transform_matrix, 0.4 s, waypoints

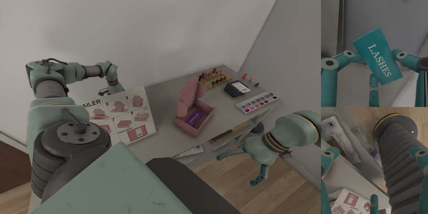R 409 -55 174, -18 16 -97, -98 -12 17, 135, tips 0 -75 146, 66 38 147, -66 37 147. L 335 666 85, -1 4 -100, -42 91 4, 55, tips 0 43 147, 28 -15 145, -27 -17 146. Base. Head 42 47. Camera 84 57 670, 50 45 -74, 67 -74 0
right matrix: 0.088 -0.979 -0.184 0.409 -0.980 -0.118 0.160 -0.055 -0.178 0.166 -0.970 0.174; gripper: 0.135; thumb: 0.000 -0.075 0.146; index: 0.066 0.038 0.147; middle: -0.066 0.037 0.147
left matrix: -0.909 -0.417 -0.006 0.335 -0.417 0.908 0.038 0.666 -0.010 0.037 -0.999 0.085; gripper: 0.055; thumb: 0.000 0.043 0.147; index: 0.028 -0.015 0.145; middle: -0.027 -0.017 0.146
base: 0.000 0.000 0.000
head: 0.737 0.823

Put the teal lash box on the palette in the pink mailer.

right matrix: 0.088 -0.979 -0.184 0.409 -0.980 -0.118 0.160 -0.055 -0.178 0.167 -0.970 0.174; middle: -0.066 0.038 0.147
left matrix: -0.947 -0.321 0.017 0.410 -0.320 0.947 0.029 0.621 -0.026 0.022 -0.999 0.222; gripper: 0.040; thumb: 0.000 0.022 0.142; index: 0.026 -0.004 0.143; middle: -0.021 -0.001 0.142
head: 0.734 0.824
